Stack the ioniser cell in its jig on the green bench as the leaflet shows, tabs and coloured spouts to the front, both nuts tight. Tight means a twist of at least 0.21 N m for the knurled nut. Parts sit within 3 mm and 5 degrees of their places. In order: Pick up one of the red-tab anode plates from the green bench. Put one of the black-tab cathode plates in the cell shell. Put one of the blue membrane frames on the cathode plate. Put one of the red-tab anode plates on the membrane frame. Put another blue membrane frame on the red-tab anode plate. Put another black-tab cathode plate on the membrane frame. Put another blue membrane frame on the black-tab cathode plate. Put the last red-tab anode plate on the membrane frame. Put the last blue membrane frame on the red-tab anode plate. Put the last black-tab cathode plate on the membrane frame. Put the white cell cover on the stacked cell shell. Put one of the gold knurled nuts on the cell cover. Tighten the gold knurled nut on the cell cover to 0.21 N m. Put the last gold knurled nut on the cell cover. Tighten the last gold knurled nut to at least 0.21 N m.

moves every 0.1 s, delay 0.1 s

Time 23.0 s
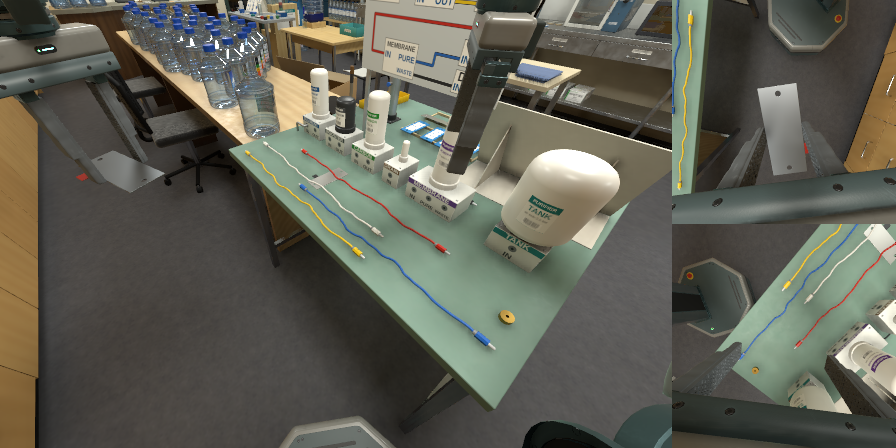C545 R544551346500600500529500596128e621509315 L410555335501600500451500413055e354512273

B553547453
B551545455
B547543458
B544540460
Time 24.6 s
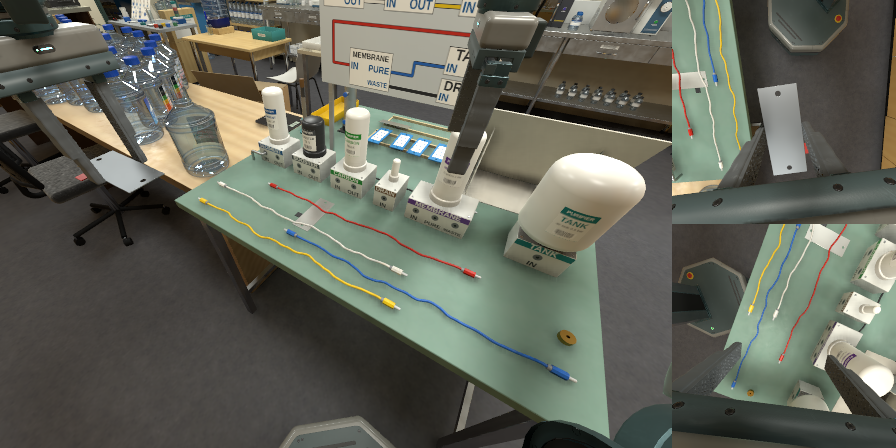C545 R544551345500600500529500596128e619509315 L410555334500600500451500413055e352512278

hold
hold
hold
hold
R494506503500505500460
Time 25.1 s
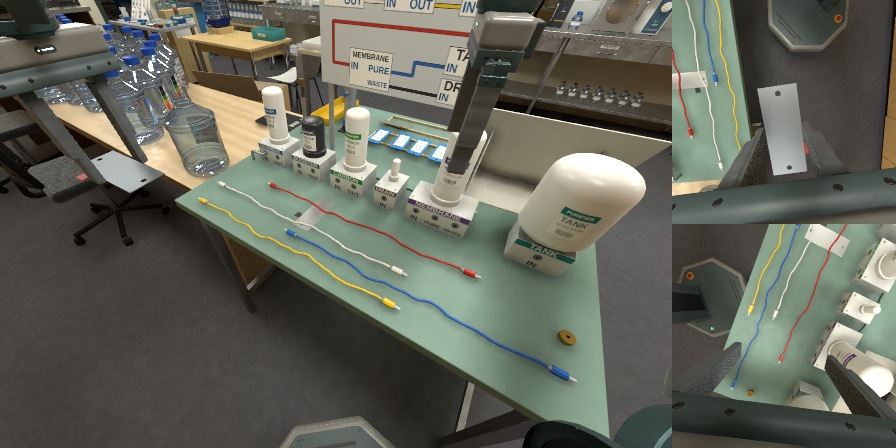C546 R544552345500600500529500596128e619509315 L410555335500600500451500413055e352512278

R487514509500511500460
R476525516500519500460
R467534522500526500471
R460540527500531500500
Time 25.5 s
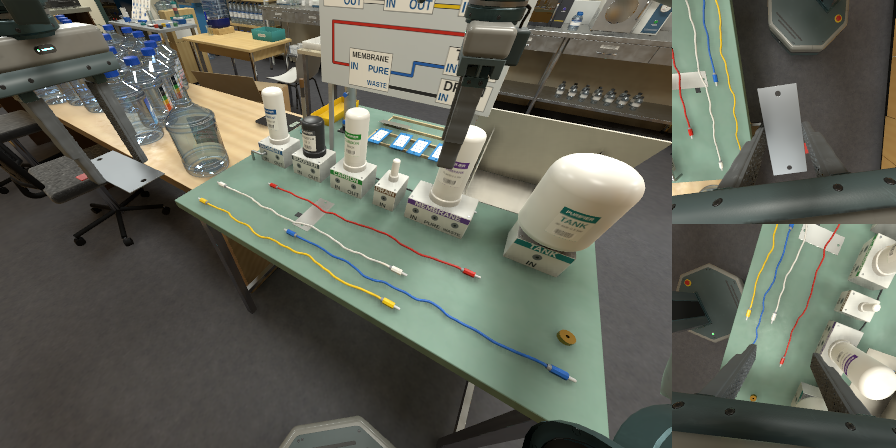C545 R541555348500600500537500593084e617509318 L410555335500600500451500413055e352512278

R457544530501534500500
R455546531501535500500e460508529
R454547531501536501500e457509529
R454547531501536501500
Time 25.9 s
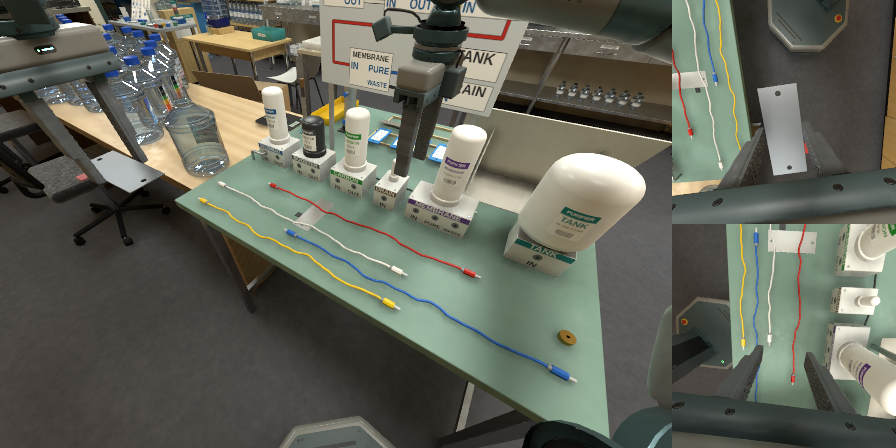C546 R529568356501600499566500575063e607511326 L410555335500600500451500413055e352512278

R454547531501537501500
R454547532501536501500
R454548532501536500500
R454548532501536500500
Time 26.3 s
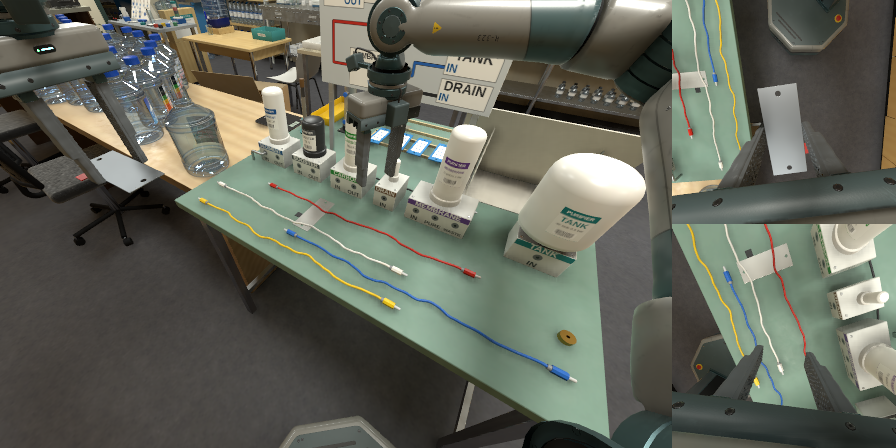C546 R513584367500600499591500541063e590516336 L410555335500600500451500413055e352512278

R455548531502537500500
R455547531502537500500
R454547531502537501500
R454547532501536501500
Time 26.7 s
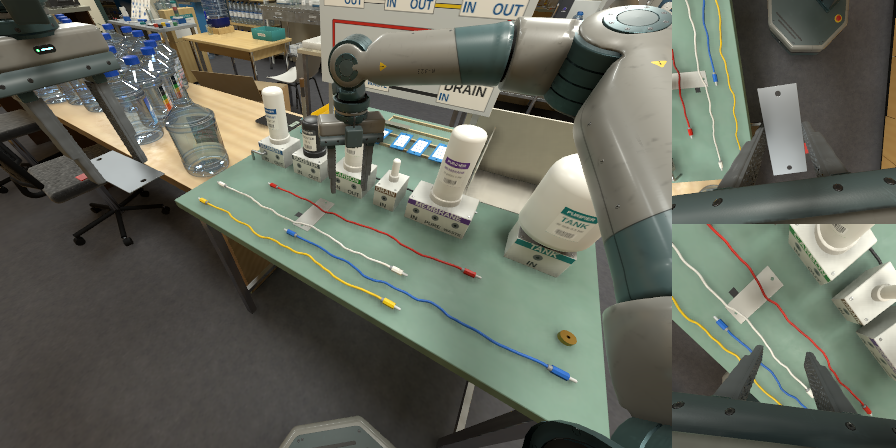C546 R501597375501600499600499509063e578521341 L410555334500600500451500413055e352512278

R455547532501536501500
R457546530501537500500e440529511
R461544527501536500500
R470538521502529500500
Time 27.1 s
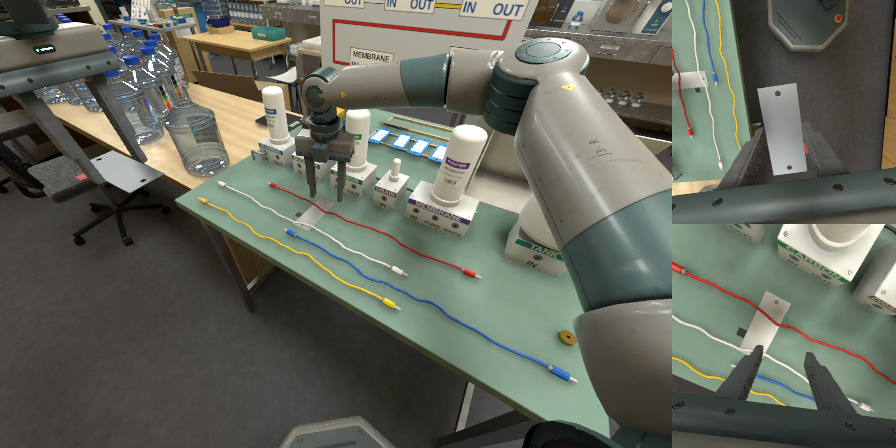C546 R485613386500600499594499467063e557531346 L410555334500600500451500413055e352512278

R480531514502521501500
R489519508502512501500
R496510504
hold
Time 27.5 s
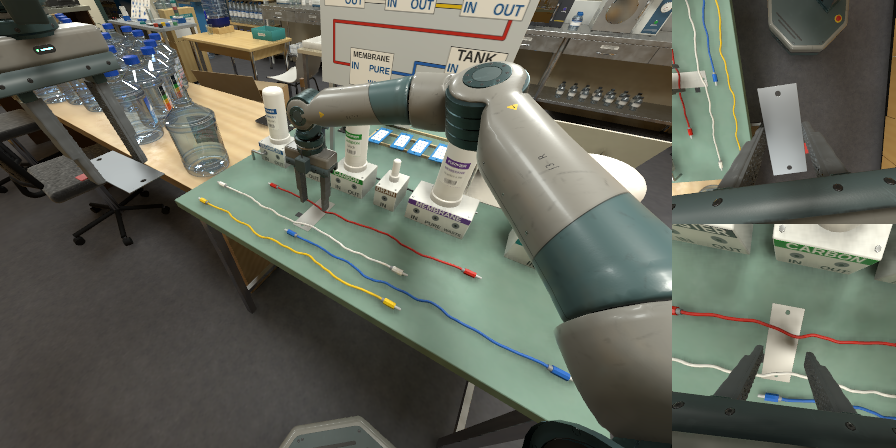C546 R479622390500600500585499447063e550536346 L411555334501600500451500413055e352512278

hold
hold
hold
R501507499
R501514499
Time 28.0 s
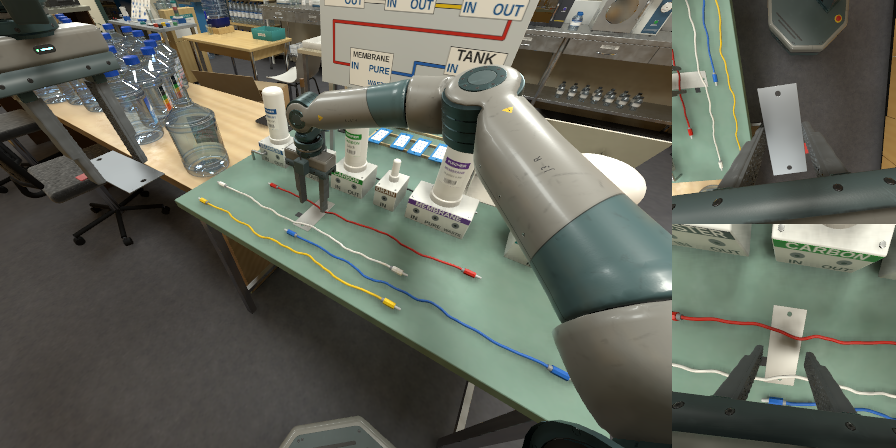C546 R478623391500600500584500446063e550536347 L411555334501600500451500413055e352512278

R501520499
R500521499
R500517499500500500500
R500512499
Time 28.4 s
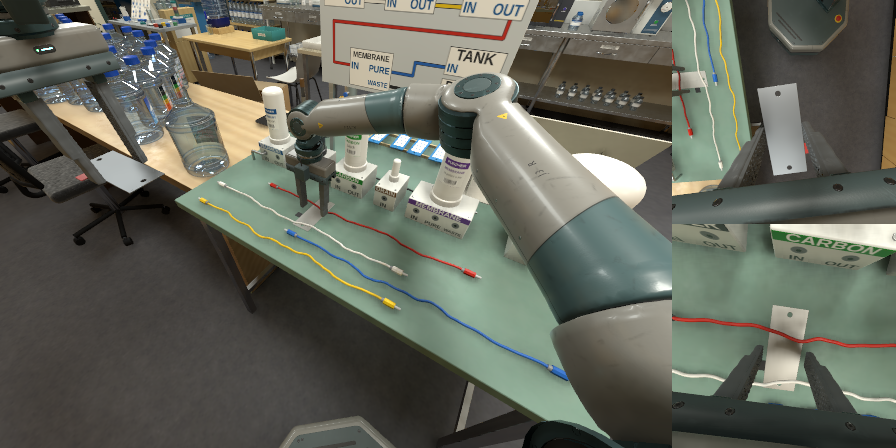C546 R478628391500600500584500446063e549539347 L411555334500600500451500413055e352512278

R501507499
R501504499
R502502499
hold
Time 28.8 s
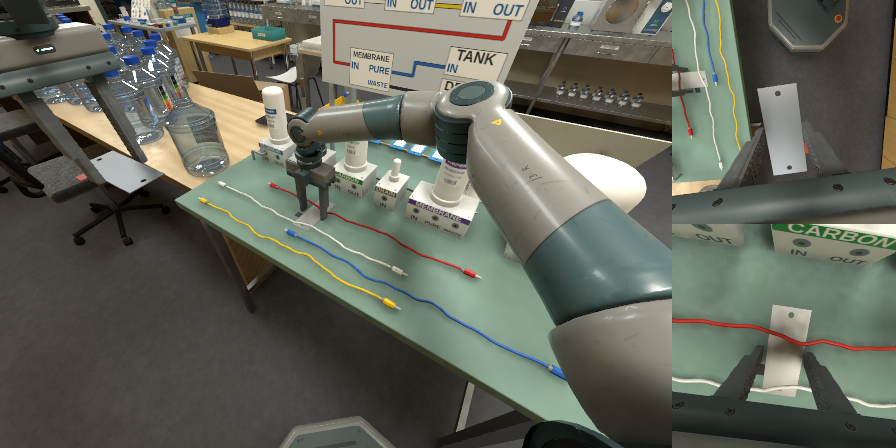C546 R478632391500600500584500446063e548541347 L411555334500600500451500413055e352512278

hold
hold
R501500499500500500481
hold
hold
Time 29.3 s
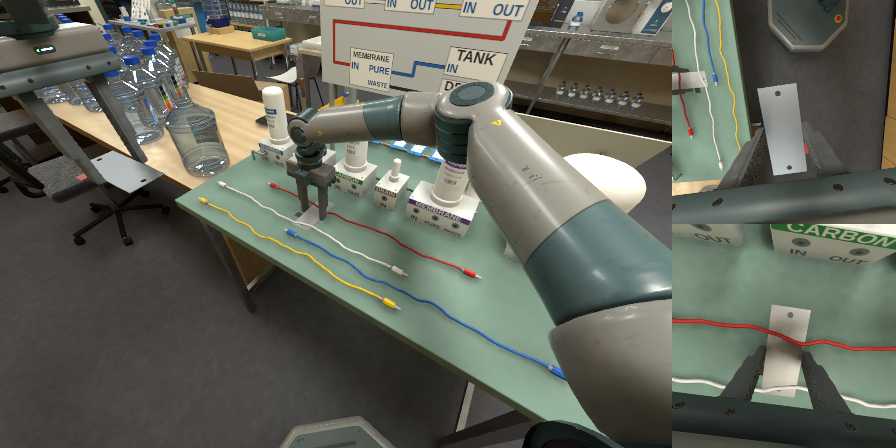C546 R478632391500600500584500446055e549541347 L411555334500600500451500413055e352512278

hold
R501500499500499500500
R499499500500495500500
R496498501500490500500
R492498501500483500500
R489498502500478500500
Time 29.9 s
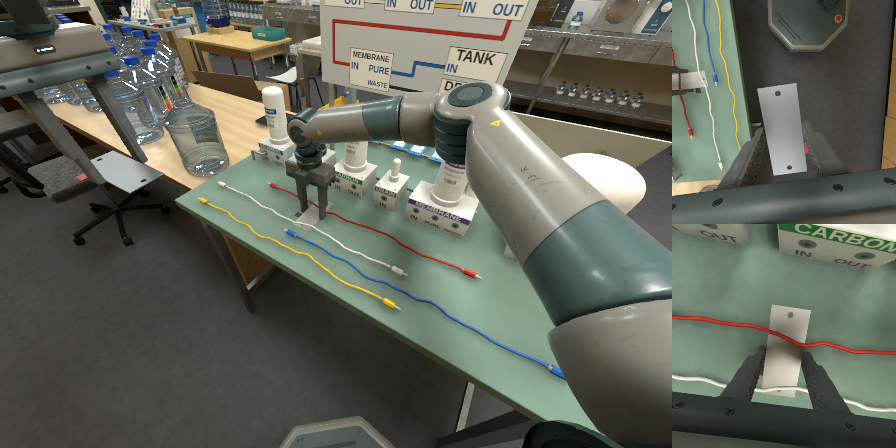C546 R477631391500600500588500453055e547542347 L411555334500600500451500413055e352512278

R487498502500475500500
R487498503500474500500
R488499503500473500500
R489499504500473500500
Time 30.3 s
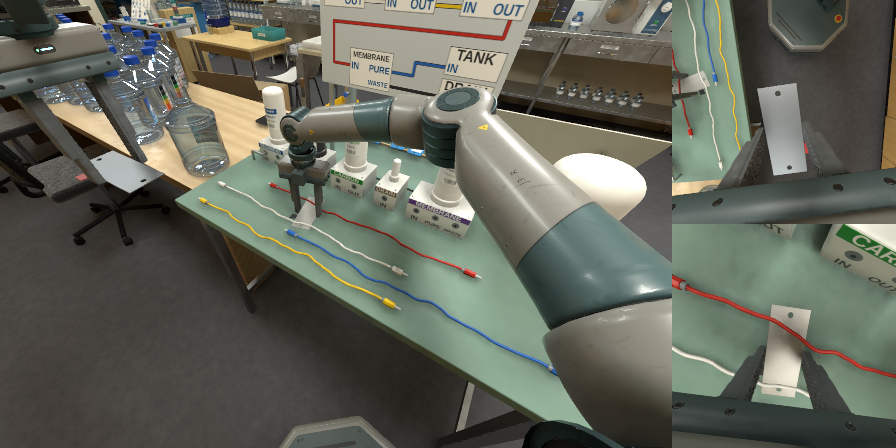C546 R474631392500600499597499474055e544543347 L411555334500600500451500413055e352512278

R489499504501473501500
R490498503501474501500
R492498503501474501500
R493499502500473500500
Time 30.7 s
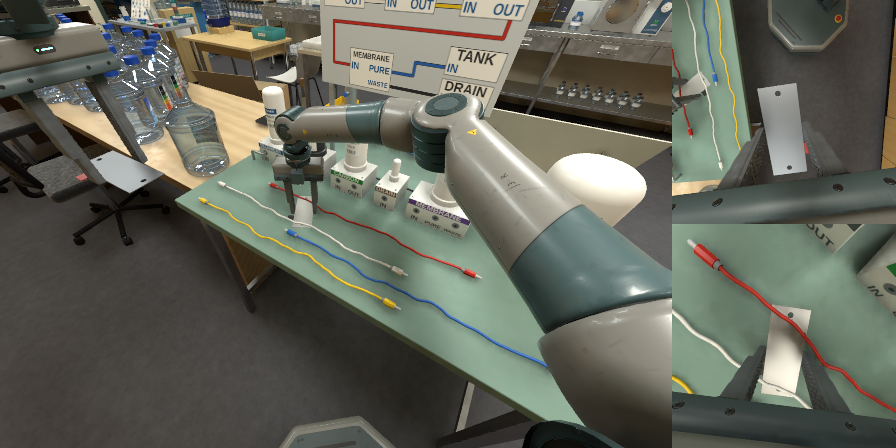C546 R470631394500600500600500502055e540545346 L411555334500600500451500413055e352512278

R493499502500473500500
R494499502500473500500
R494499503500474500500
R495499503500474500500
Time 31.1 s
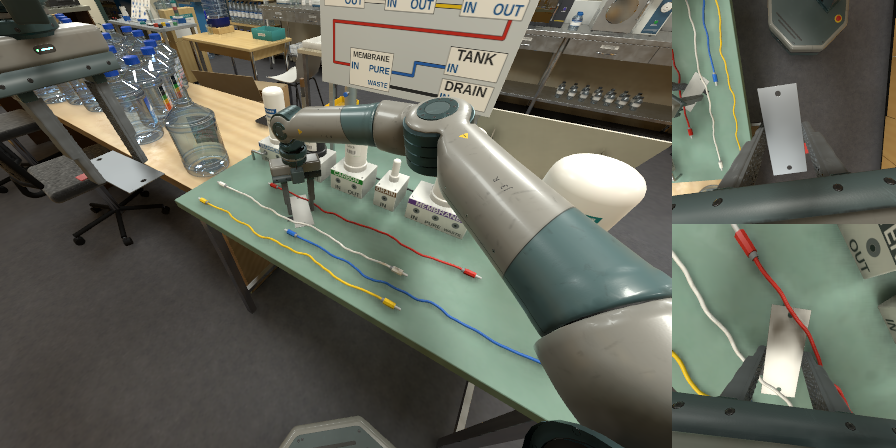C546 R468631395500600500595500530055e537547346 L411555334500600500451500413055e352512278

R494499503500473500500
R495499503500473500500
R495498503500473500500
R495498503500474500500
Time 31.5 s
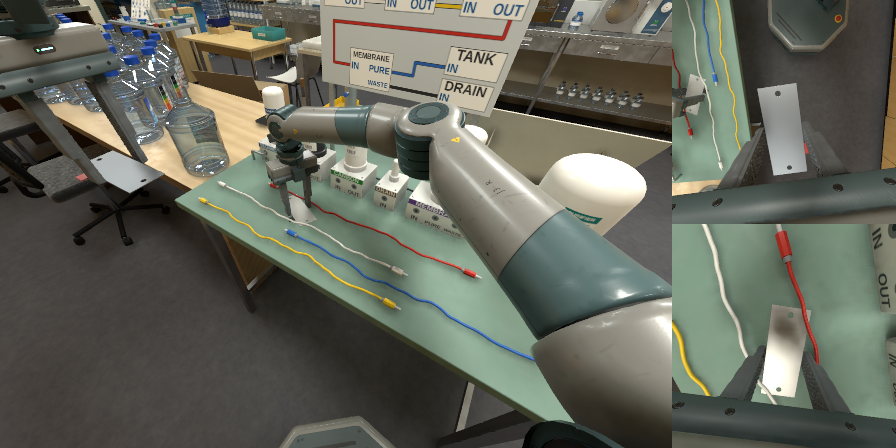C546 R466631396500600499581500558055e533549345 L411555334500600500451500413055e352512278

R495499502500473501500
R495499502501473501500
R495499502501473501500
R496496503501475500500
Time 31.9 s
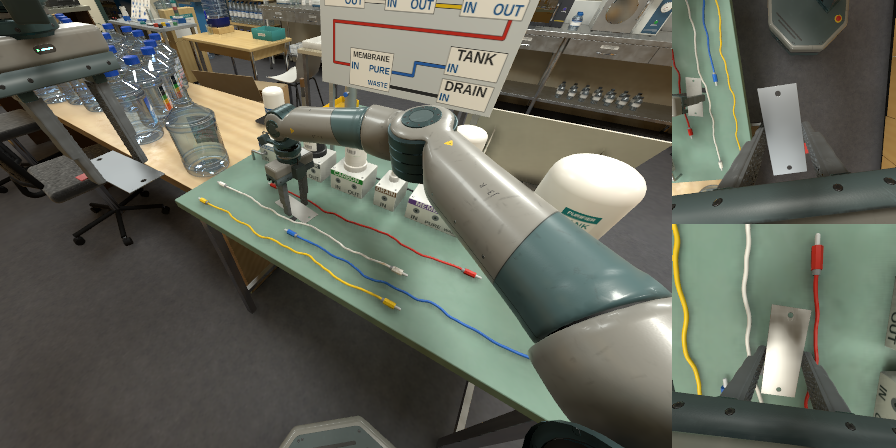C546 R464631397500600500564500577055e531549345 L411555334500600500451500413055e352512278

R497487502500482500500
R499475500500489500500
R503459497
R509446492
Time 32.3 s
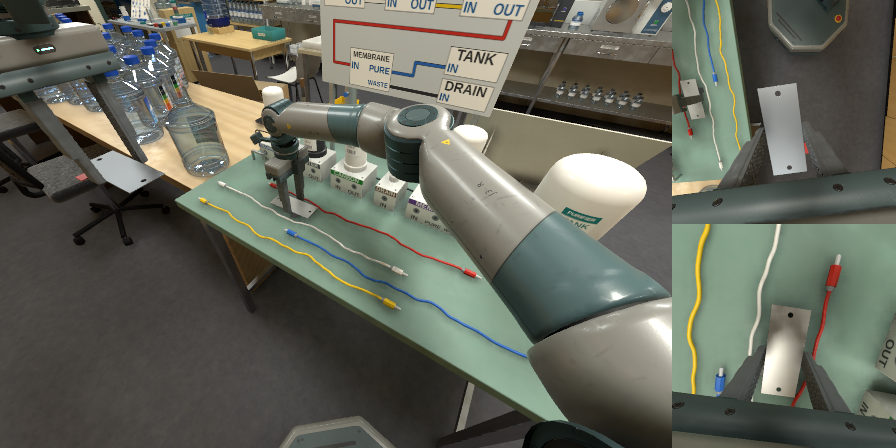C546 R463626398500600500548500588055e530547344 L411555334501600500451500413055e352512278

R519439485
R529438477
R539442470e554456501
R545446465
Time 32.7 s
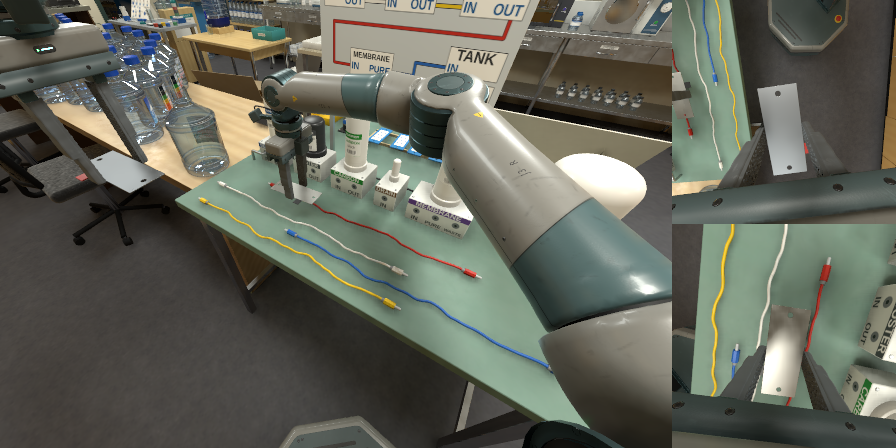C546 R468611394500600501548499588055e537538345 L411555334501600500451500413055e352512278

R549450462
R551452460
R551452460
R552452460
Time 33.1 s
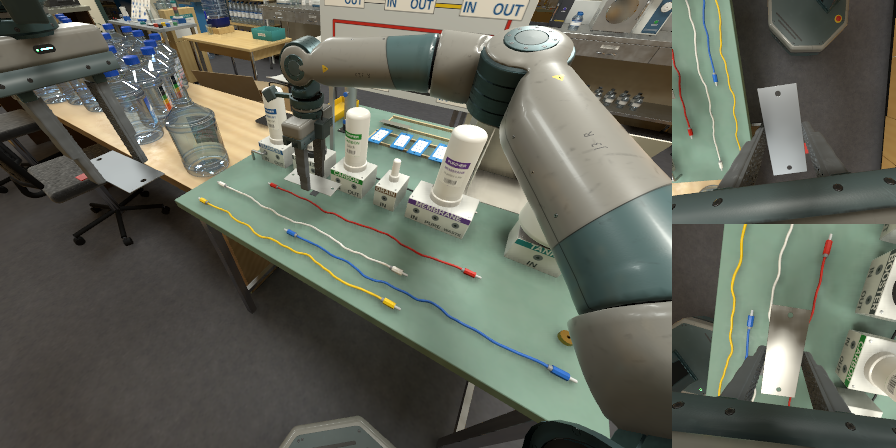C546 R484594382500600501548499588055e561522344 L411555334501600500451500413055e352512278

R552452460
R552452460
R551452460
R551453460
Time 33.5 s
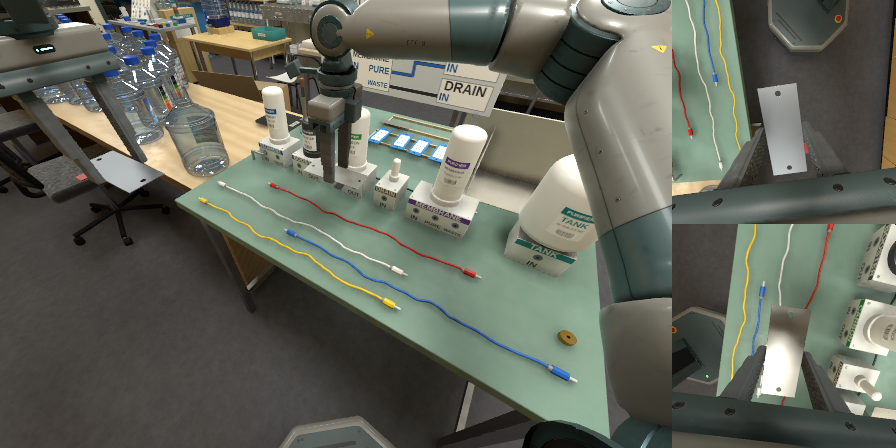C546 R499579370500600501548499588055e579514338 L410555334501600500451500413055e352512278

R551453460
R551453460
R550454461e545479471
R547456463
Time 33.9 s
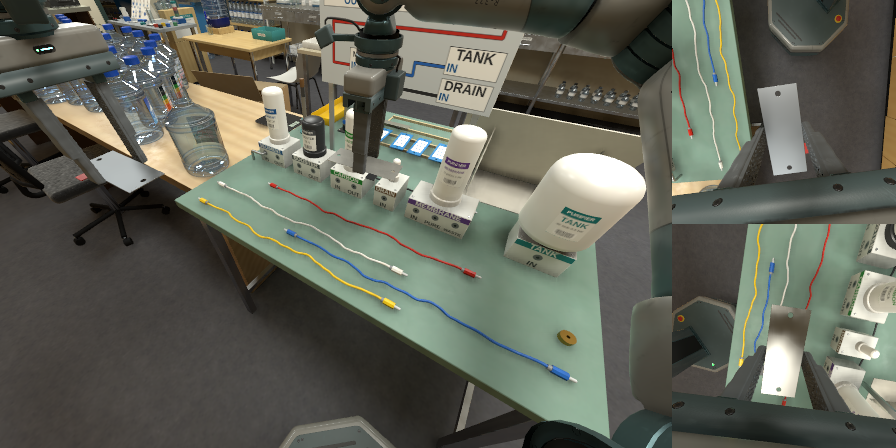C546 R512567360500600501548499588055e590509333 L410555335501600500451500413055e352512278

R539463469
R530472476
R519483485
hold
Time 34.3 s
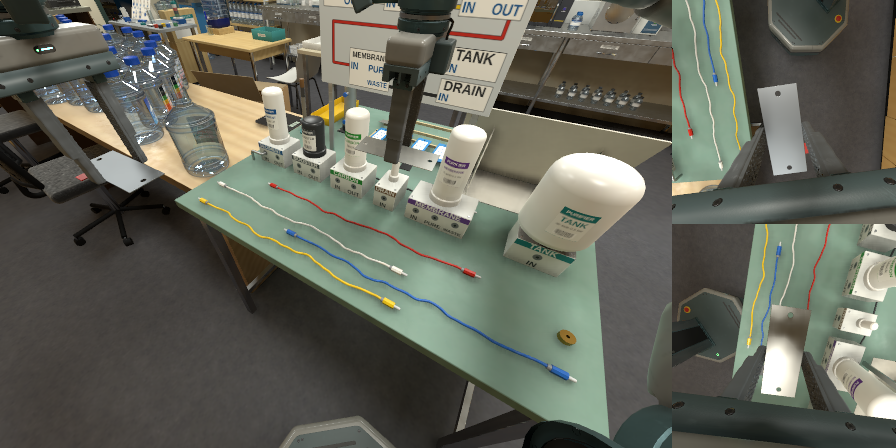C545 R524556351500600500548500588055e603503324 L410555335500600500451500413055e352512278

R504496496
hold
hold
hold
B499499501
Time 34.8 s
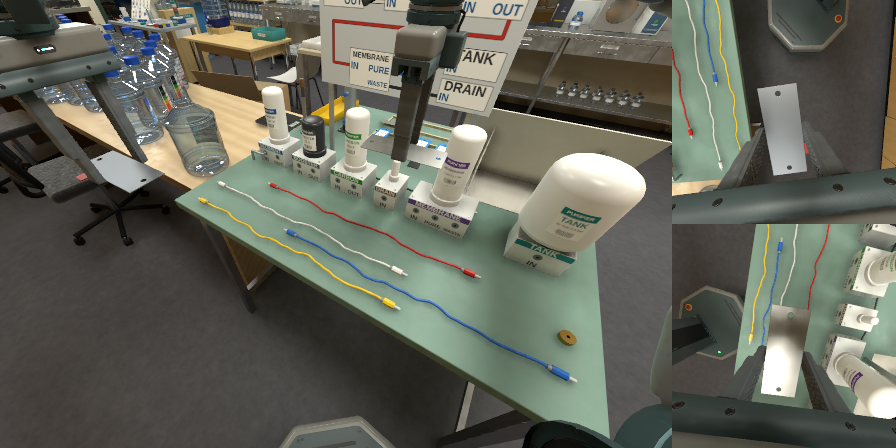C546 R525555350500600500548500588055e604503323 L410555335500600500451500413055e352512278

B496496504
B491491509
B485486514
B480481518
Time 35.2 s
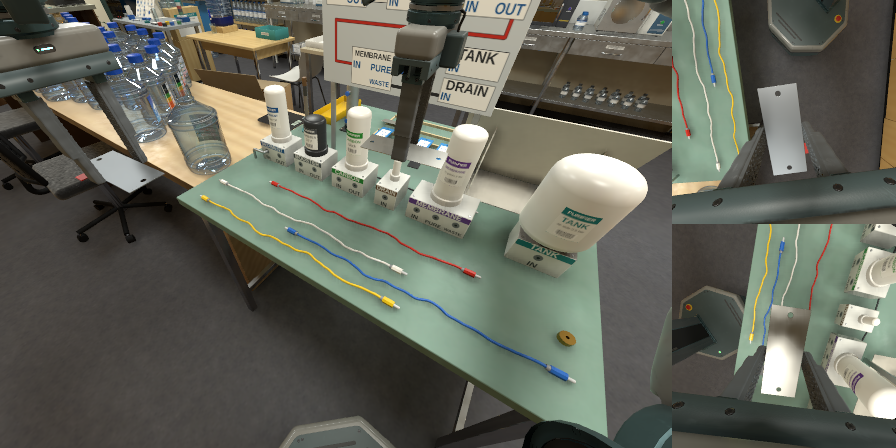C546 R525555350500600500548500588055e605503322 L411555334501600499451500413055e352512279

B476476523
B472471527
B468466532
B464463535
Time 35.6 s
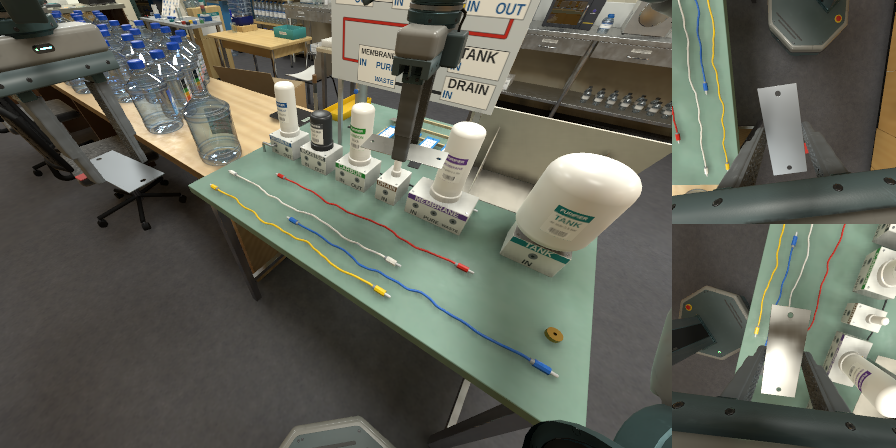C546 R525555350500600500548500588055e605503323 L411555334501600500451500413055e352512278

B460459539
B457456542
B454452545
B452450547
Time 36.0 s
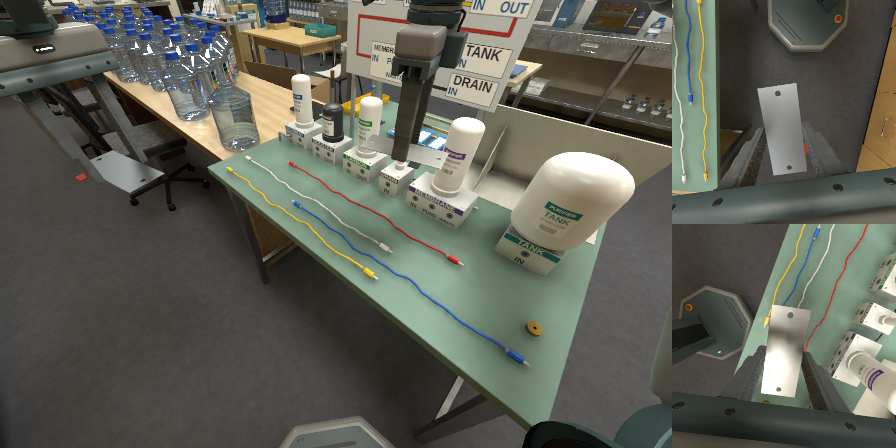C546 R525555350500600500548500588055e604503323 L411555334501600500451500413055e351512282

B450447549
B449446551
B447445552
B447444552
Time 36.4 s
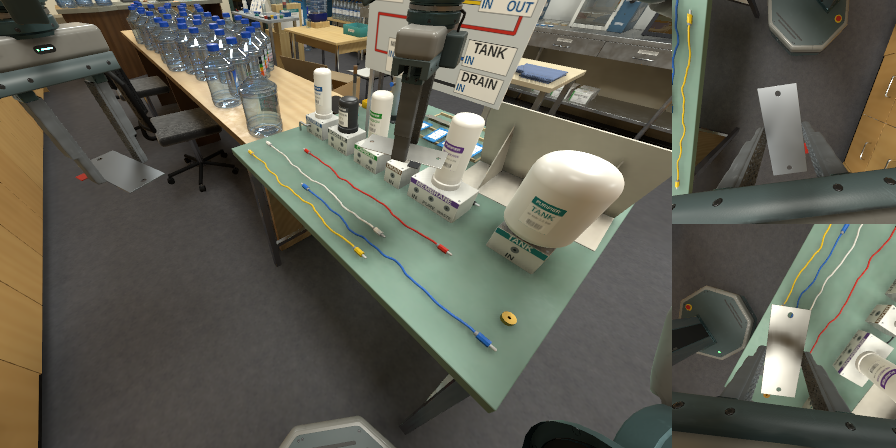C546 R525555351500600500548500588055e603503323 L410555335501600500451500413055e350512283

B447443553
B447444553
B447445552
B449446550
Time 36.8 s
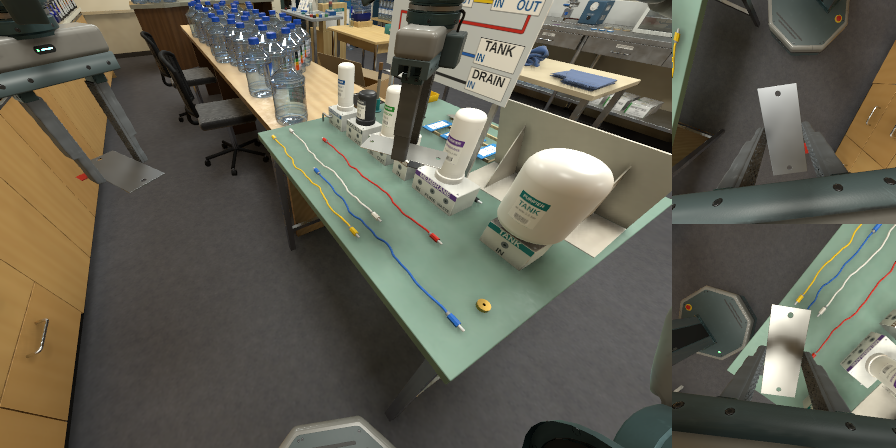C545 R525555351500600500548500588055e604503323 L410555335500600500451500413055e352512278

B451447549
B453450547
B455453544
B457456541
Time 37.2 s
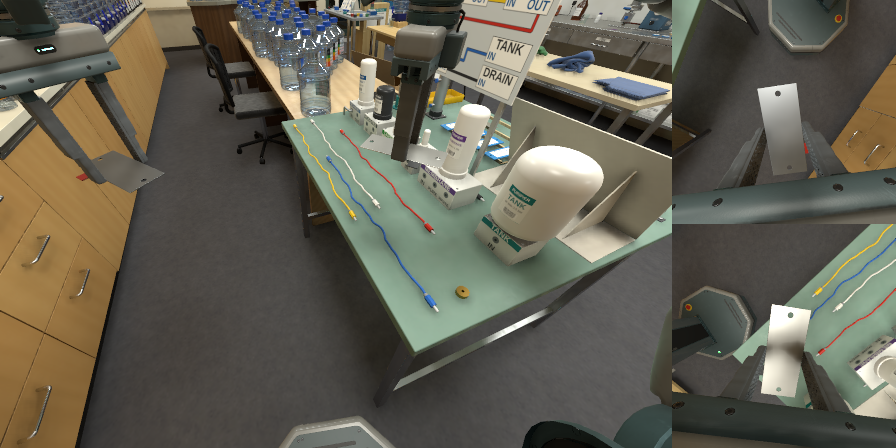C545 R525555351500600500548500588055e604503323 L410555335500600500451500413055e352512278

B460460539
B464464535
B469468531
B473472527
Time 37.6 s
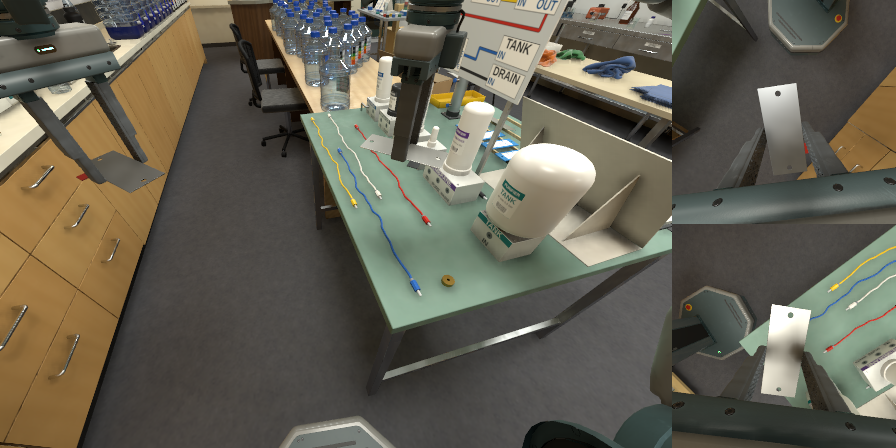C545 R525555351500600500548500588055e604503324 L410555335500600500451500413055e352512279

B477476523
B481481518
B486486513
B491492508
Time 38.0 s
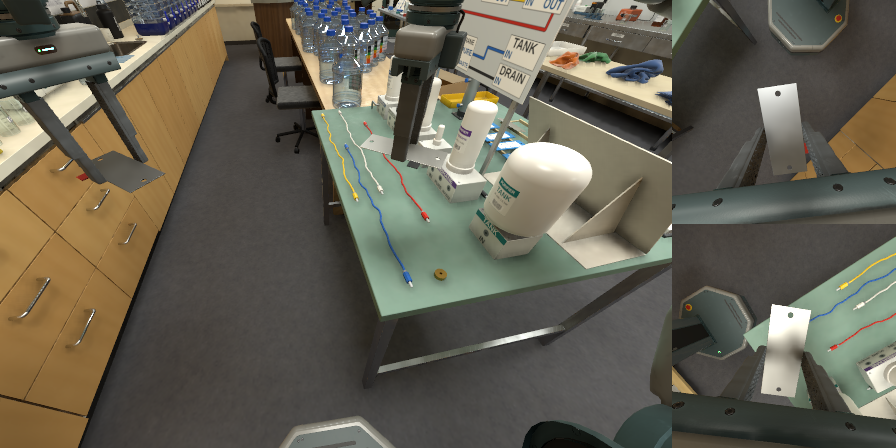C545 R525555351500600500548500588055e603503324 L410555335500600500451500413055e351512280

hold
B499498501
B500495500
B500490501
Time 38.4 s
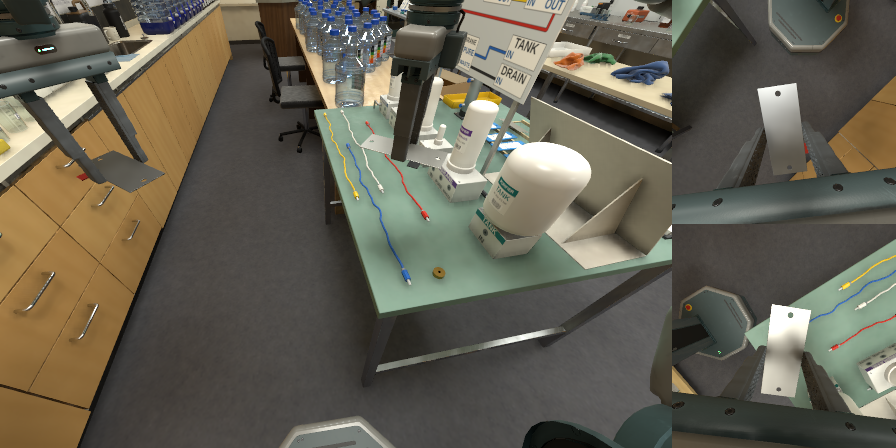C546 R525555351500600500548500588055e604503323 L410555335501600500451500413055e352512278

B500486501
B500482502
B499479502
B499475503
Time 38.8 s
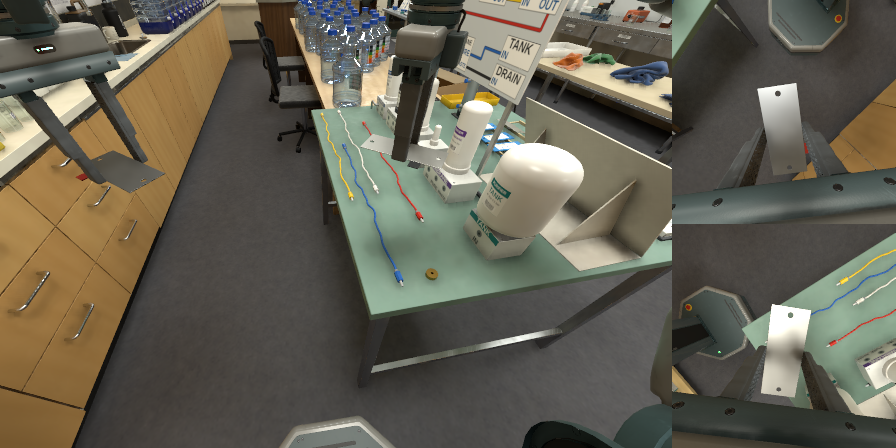C546 R525555351500600500548500588055e603503323 L411555335500600500451500413055e351512278

B499471504
B500467504
B499463504
B499460504
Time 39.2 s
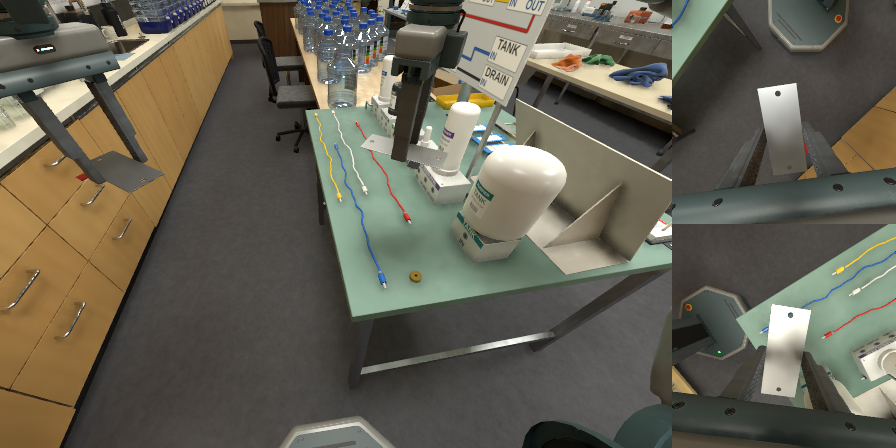C546 R525555351500600500548500588055e605503323 L411555335501600500451500413055e352512278

R502499499 B499456505
B499453505
B499450506
B499447506
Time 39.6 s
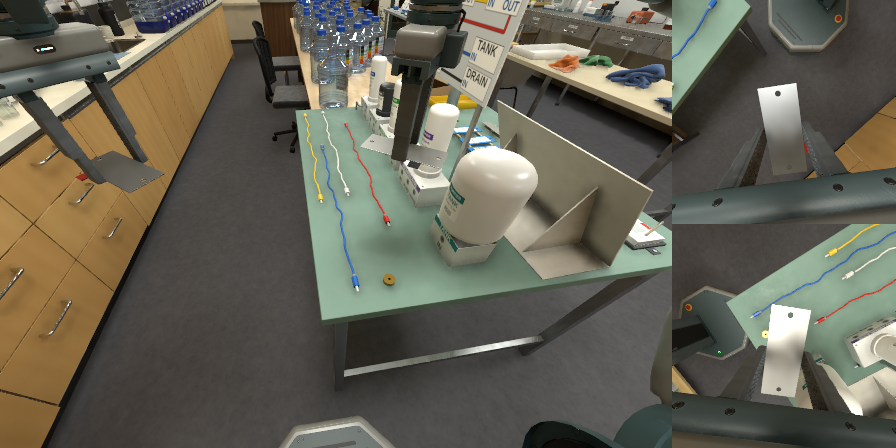C546 R525555351500600500548500588055e604503323 L410555335501600500451500413055e352512278

B499443506
B498440507
B498438507
B498436507
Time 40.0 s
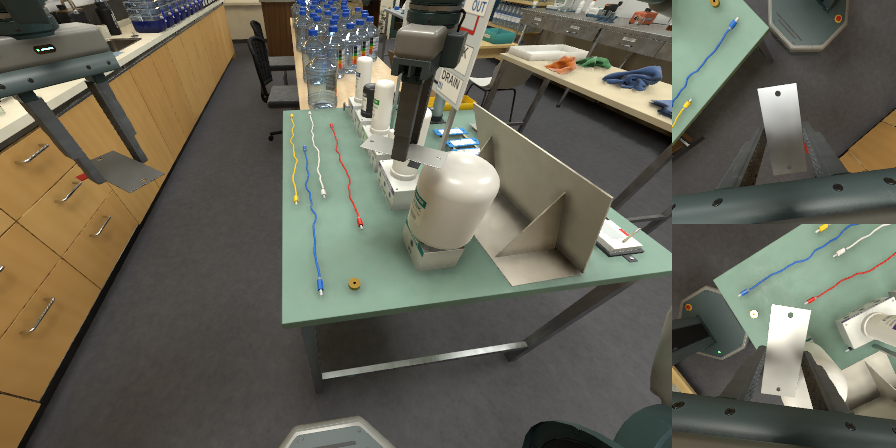C546 R525555351500600500548500588055e604503323 L410555335501600500451500413055e352512278

B499434507
B499431508
B499429508
B498427508
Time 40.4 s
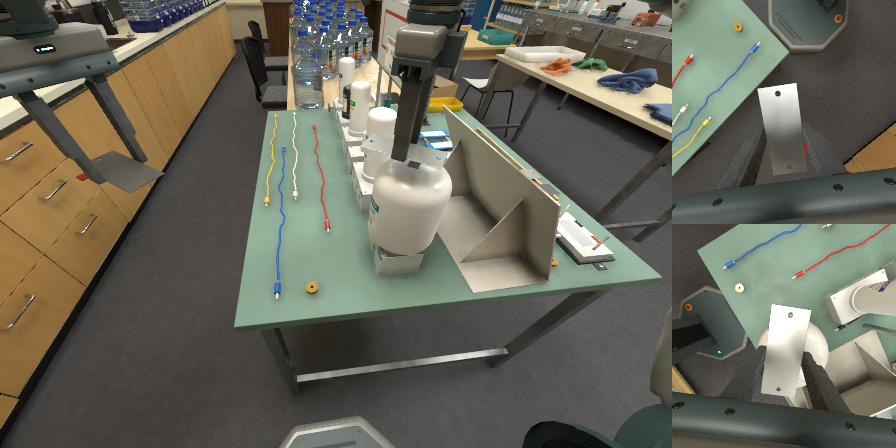C546 R525555351500600500548500588055e601503322 L410555335501600500451500413055e349512278

B498425508
B498423509
B498422509
B498422509
